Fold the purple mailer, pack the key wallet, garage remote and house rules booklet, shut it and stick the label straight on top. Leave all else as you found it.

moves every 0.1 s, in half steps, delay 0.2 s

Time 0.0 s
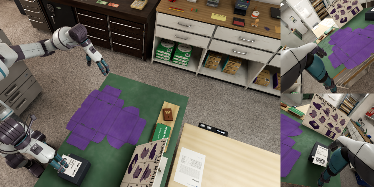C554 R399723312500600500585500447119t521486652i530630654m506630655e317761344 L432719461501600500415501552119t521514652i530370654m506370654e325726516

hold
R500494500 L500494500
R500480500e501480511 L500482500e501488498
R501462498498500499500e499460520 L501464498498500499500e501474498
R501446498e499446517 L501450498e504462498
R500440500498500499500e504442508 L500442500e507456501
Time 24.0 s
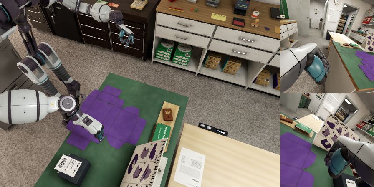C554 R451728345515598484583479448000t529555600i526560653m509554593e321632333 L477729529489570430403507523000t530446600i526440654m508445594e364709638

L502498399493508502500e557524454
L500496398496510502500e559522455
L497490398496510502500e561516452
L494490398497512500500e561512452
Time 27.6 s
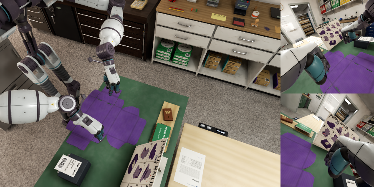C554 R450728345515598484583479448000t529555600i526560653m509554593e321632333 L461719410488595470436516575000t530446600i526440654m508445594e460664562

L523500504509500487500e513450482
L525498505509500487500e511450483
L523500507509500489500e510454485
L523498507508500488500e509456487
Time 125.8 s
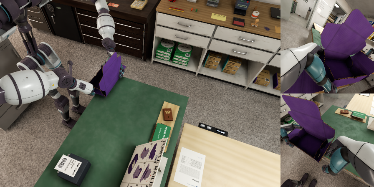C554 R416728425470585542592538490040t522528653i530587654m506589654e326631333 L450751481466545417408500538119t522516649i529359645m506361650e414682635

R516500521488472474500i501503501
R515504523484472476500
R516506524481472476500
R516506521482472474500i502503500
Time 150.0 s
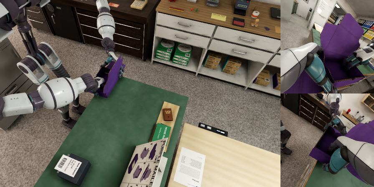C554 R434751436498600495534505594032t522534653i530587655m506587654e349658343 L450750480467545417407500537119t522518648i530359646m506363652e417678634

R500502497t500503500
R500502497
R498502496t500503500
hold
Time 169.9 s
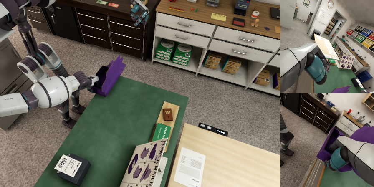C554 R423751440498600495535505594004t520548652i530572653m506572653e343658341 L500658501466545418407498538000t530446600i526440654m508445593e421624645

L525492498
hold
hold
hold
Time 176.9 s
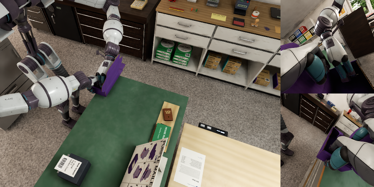C554 R423751440498600495535505594004t520548653i529572653m507572653e344658341 L443734436490588454513547587000t530446600i526440654m508445593e445679594

hold
hold
L495514496
L493526496
L493532496
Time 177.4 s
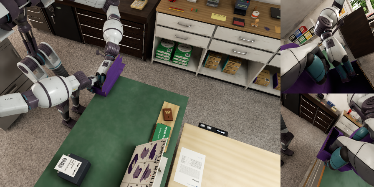C554 R423751440498600495535505594004t520548653i529572653m507572653e344658341 L443734436490588454513547587000t530446600i526440654m508445593e445679594

L498528499
L500528500
L502532501
L502534501
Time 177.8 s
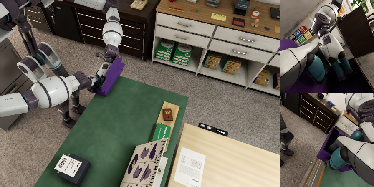C554 R423751440498600495535505594004t521547653i529571653m507572653e343658341 L442739435490588454513547587000t530446600i526440654m508445593e444682593

Rt504520492i500486494 L503532500
hold
R502498501 Li501505498
Li501506498
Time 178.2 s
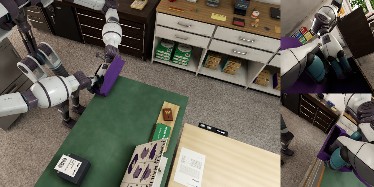C554 R423751440498600495535505594004t520546653i529571652m507571653e343658341 L441739436490587453513548587000t530446600i525436655m508445593e443684594

Rt504519493i500489495m500495497 Li501507498
Rt504515495i500492496m500497498
Rt503513496i500494498m500498499 Li501507498
Rt503511497i500496499 Li501510497
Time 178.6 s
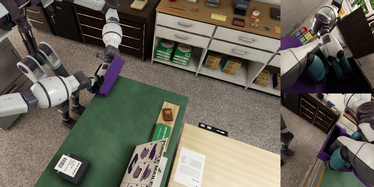C554 R423752440498600495535505594004t520546653i529570652m507571653e343658341 L441739435490587452513549586000t530446600i525436655m508445593e443684594

Rt503510497i500497499m500499500 Li502512496
Rt503509497i500497499 Li502513496
Ri500498499 Li502513495
Rt503508497 Li502514495
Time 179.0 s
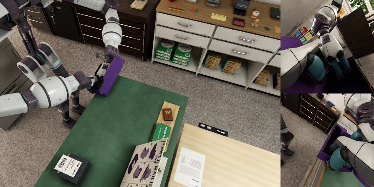C554 R423751440498600495535505594006t520545653i529571653m506572653e343658341 L441739435490587452513549586000t530446600i525435655m508445593e443685594

Rt503507498i500498499 Li501511496
Rt502507498i500497499
hold
Rt502505499i500498499
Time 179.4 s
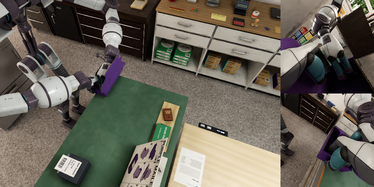C554 R423751440498600495535505594006t520546652i529572653m506572654e343658341 L442739436490587452513549586000t530446600i526440654m508445593e443684594

Rt501502500i500499500m500499500
Rt500499500i500501500m500501500 Li501508497
hold
Rt500499500i500501500m500501500
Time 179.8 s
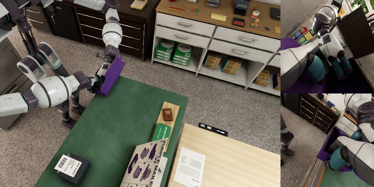C554 R423751440498600495535505594007t520545653i529573653m506573654e343658341 L442739435490587452513549586000t530446600i526440654m508445593e443684594

Ri500501500m500501500
Rt500497500i500503500m500503500
Rt501491500i500508501m500507500 Li501507497
Rt501490500i500510501m500508500
Rt501492500i500508501 Li501506497
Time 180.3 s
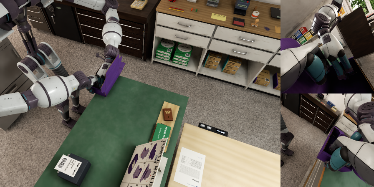C554 R423751440498600495535505594011t520543653i529575653m506575654e343658341 L442739436490587452513549586000t530446600i526440653m508445593e443684594

Rm500503501
Ri500501501 Li501505498
Ri500499500 Li501504498
Rt500499500i500498500 Li500503498
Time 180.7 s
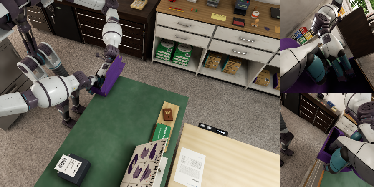C554 R423751440498600495535505594029t521534653i529584654m506582654e343658341 L442739436490587452513548586000t530447600i526441653m508445593e443684594

L500528500i500503499
L502512501i500502499e507490498
L502492504i500502499e510478503
L504474511i500502499e508472512
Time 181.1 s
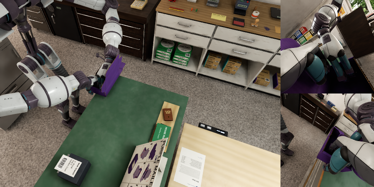C554 R423751440498600495535505594029t521533653i529583654m506583655e343658341 L442739436490587452513548586000t530447600i526441653m508445593e443684594

L506456521i500500499
L508454541i500498501
Rm499500499 L509460555
L508478541500500503500
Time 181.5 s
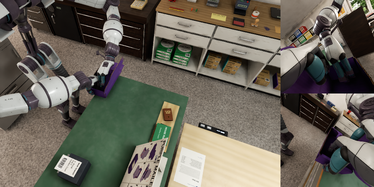C554 R424751440498600495535505594030t521532653i529583654m506583655e343658341 L443735437490588454513547587000t530447600i526442653m508445593e445679596

Rt501501500
Li500501500
L500502497
hold
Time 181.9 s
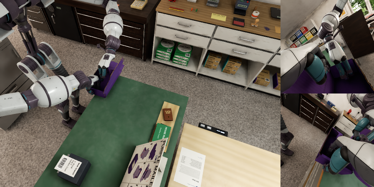C554 R423751440498600495535505594031t521532653i529583654m505583654e343658341 L444728446490588454512547587000t530446600i526440654m508445593e442676604

Ri501500501m501500501
R497504503
R497506503t500502500 L499504502
L499504502
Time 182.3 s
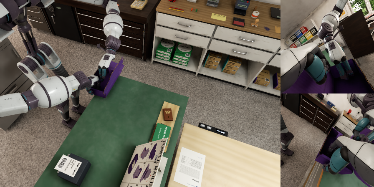C554 R423751440498600495535505594031t522532653i530583654m505584654e343658341 L444728445490588454513547587000t530446600i526441654m508445593e442675604

hold
Rm500499499
hold
R497502500t500501500i499498499
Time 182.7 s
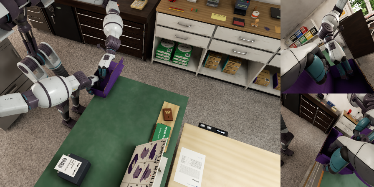C554 R423751440498600495535505594030t521533653i530583655m506584655e343658341 L444728446490588454512547587000t530446600i526441654m508445593e442676604

R494500498500502500500t500505499i499495499m500498500
R493500496t501509498i499492498m500497499 L500502500
R494498495t501512497i500491498m500496499
hold
R498500496i500495499m500498500
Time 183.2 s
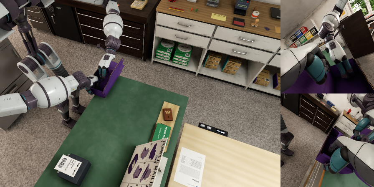C554 R422751440498600495536505593023t522537653i529579654m506581654e342658341 L444728446490588454512547587000t530446600i526441654m508445593e442676604

R498502496i500496499m500498500
R497502495i500496499
R497500495t499503500i500496499m500498500
R498500496i500496499
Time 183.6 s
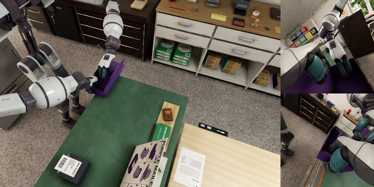C554 R422751439498600495535505593013t522543651i530575653m506578653e341658341 L444728446490588454512547587000t530446600i526441654m508445593e442676604

R498500496t500504500i500496499
Rt500504499i500496499m500498499
Rt500504499i500496499m500498500
Rt500504499i500496499
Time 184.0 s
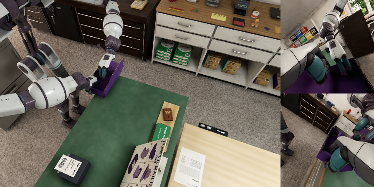C554 R421751438498600495536505593010t522544651i530573653m506577653e340658340 L444728446490588454512547587000t530446600i526441654m508445593e442676604

hold
Ri500496499m500499500
Rt500504499
Ri500495499m500498499
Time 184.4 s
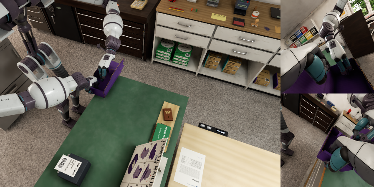C554 R421751438498600495536505593008t522546651i530572653m506575653e340658340 L444728446490588454512547587000t530446600i526441654m508445593e442676604

Rm500499500
R503500500m500499500
Rt500505499
Rm500499500
hold
Ri500495499m500498500
Ri500494499 L500502497
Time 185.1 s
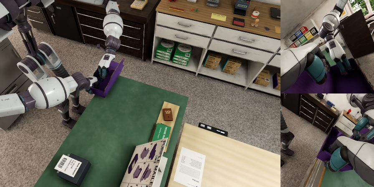C554 R422751438498600495536505593006t521546652i530572654m506573653e341658340 L444729446490588454512547587000t530446600i526441654m508445593e442676604

L494510479
Rt500506498m500498499 L491518458e518506460
R498500499t500507498i499494498 L489526448e520510452
Rm500498499 L490530453e513516454
L489532467i500501500
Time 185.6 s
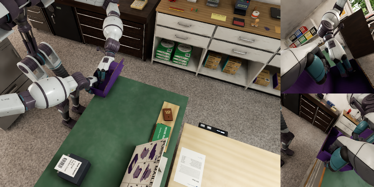C554 R422751438498600495536505593006t521546652i530571654m506572653e341658340 L443731440490588454513547587000t530446600i526441654m508445593e444677600

L494528482
L497528495i499500500
L500530500i499500500
L502528501i501500500
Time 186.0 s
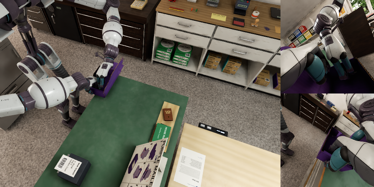C554 R421751438498600495536505593006t521546652i529571654m506572653e340657340 L441737434489588454512547587000t530446600i526441654m508445593e445680592

L500538503i500501500
L502540501
L503540500
hold
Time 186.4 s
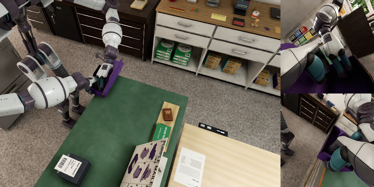C554 R421751438498600495536505593006t520545652i529571654m506572653e340658340 L441739434490587453513549587000t530446600i525434655m508445593e444683592

Li501510497
Li501511497
Li501512496
Li502513496
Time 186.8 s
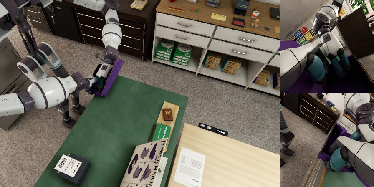C554 R421751438498600495536505593006t520544652i529571654m506572653e340658340 L440740434489587452513549586000t530446600i525433656m508445593e443685592

L510532501507498498500i502513496
Rt503509498m500498499 L510532501i503518494
Li503520493
Li503521493
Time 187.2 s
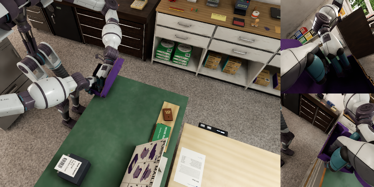C554 R421751438498600495536505593007t520544652i529571654m506572653e340658340 L440740434489587452513550586000t530446600i525430656m508445593e443685592

Rt502507498i500496499m500499500 Li503522492
Li503522492
hold
Rt502505499m500498499 Li503518492
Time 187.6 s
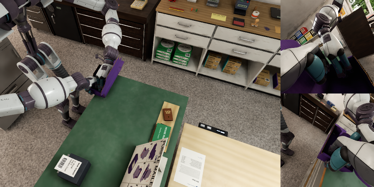C554 R421751438498600495536505593006t520545652i529571654m506572653e340658340 L440740434489587451513550586000t530446600i525437655m508446593e443685592

Li503516494
hold
Rt501504499 Li497516493
hold
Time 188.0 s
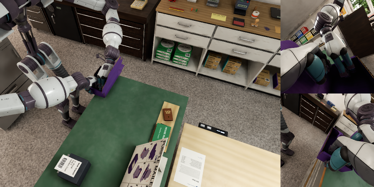C554 R421751438498600495535505593006t521545652i530572655m506572653e341658340 L442739434490587451512550586000t530446600i532440654m508446593e443684593

hold
Li501514494
hold
Li500513494
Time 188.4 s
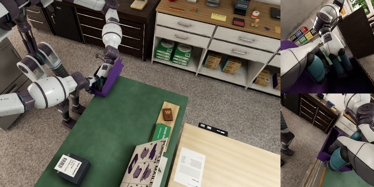C554 R421751438498600495535505593006t521545653i529571655m506572653e340658340 L441739434489587452512549586000t530446600i527441653m508445593e443684592

Li498513494
hold
Rt501507498i500495498m500497499
Rt502515495i500489496m500494498 Li503514494
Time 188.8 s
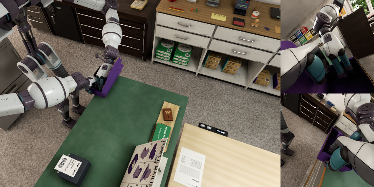C554 R421751438498600495536505593006t521545653i529571654m506572653e340658340 L440739434489587452512549586000t530446600i526442653m508445593e443684592

Rt503523492i500484494m500492497
Rt503523491
Rt502523491m500492496 Li502512495
hold
Li502512495
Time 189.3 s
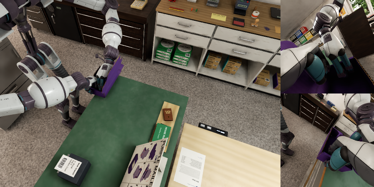C554 R421751438498600495535505593004t522546652i530570654m506571653e340658340 L440739434489587452512549586000t530446600i526442653m508445593e443684592

Li501511495
hold
hold
hold
Rt502520493i499486495
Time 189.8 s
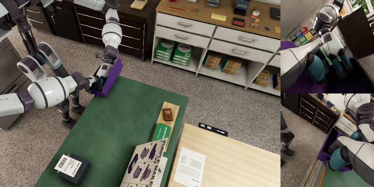C554 R421751438498600495535505593004t521546652i530570654m505571653e340658340 L440739434489587452512549586000t530446600i526442653m508445593e443684592

Rt501515495i499490497m501494498
Rt501512496i499492497m501495498
Rt501510497i500493497m501496498
Rt500508498i500494498 Li501511496
Rt500507498i500495498m500497498
Rt500506498i500496499m500497499
hold
Rt500506498
Rm500498499 Li501511496
